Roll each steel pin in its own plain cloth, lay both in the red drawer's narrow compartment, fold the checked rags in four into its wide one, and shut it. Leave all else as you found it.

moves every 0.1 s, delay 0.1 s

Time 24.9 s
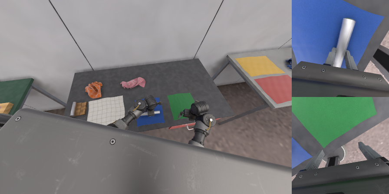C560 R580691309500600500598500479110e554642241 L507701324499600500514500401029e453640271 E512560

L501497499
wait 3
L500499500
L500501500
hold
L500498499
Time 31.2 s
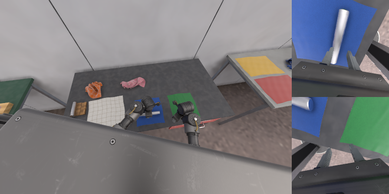C560 R558693310500600500573500569057e558643234 L502695319500600500515500401042e450642262 E512560

R477501501500482500500 L486501487
R478502501500482500496 L486500487
R478502500500482500500 L486500487
R478501500500482500497 L486501486500500501497
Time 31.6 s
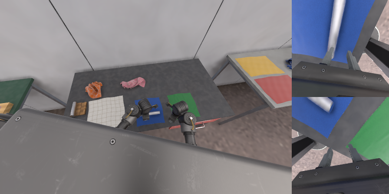C560 R550694311500600500554500584050e556643235 L496695314500600500514500401042e447643256 E512560

R479501500500482500500 L486501487
R480501500500482501497 L486501487
R481502500500482501500 L487501488
R483502501500482500497 L488501488
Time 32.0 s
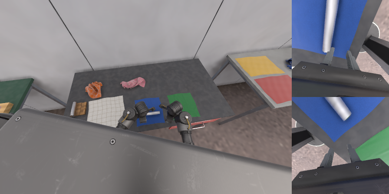C560 R542694311500600500532500595044e555643236 L491696309499600500514500401039e442644251 E512560

R485502501500481500500 L489501489
R486502500500481500496 L490501490499500500497
R488502500500482501500 L492501492
R491503500500482500497 L493502494
